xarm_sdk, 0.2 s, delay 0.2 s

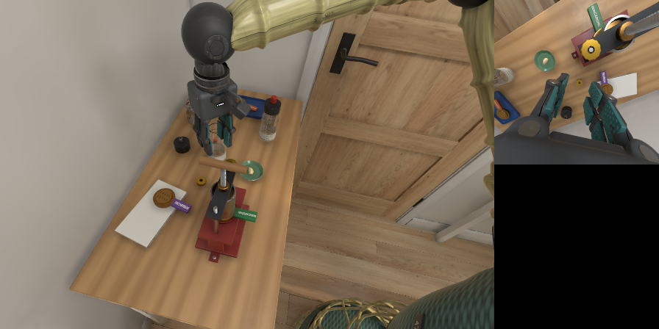R 734 -84 221, 0 0 -100, 41 91 0, 38. Camera 489 228 628, 28 -56 -78, -85 -52 7
arm.set_servo_cartesian([734.3, -84.2, 221.5, 180.0, 0.2, 155.9])
arm.set_gripper_position(289)

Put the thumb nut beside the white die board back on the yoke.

arm.set_servo_cartesian([760.3, -85.1, 169.6, 180.3, 0.2, 206.1])
